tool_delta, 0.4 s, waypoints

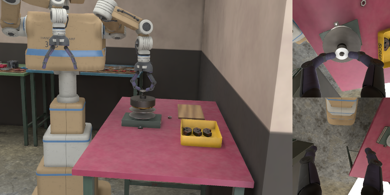R -406 233 1557, 0 100 0, 100 0 9, 126, tips 0 -74 146, 0 74 147. L -6 347 1573, 0 100 0, 92 0 -38, 29, tips 0 25 130, 0 -21 131. Base. Camera 513, 1 23 97, 100 -3 0

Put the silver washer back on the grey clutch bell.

R500500500500500500500 L499501508500500500485t500496499i500506498 B500500500
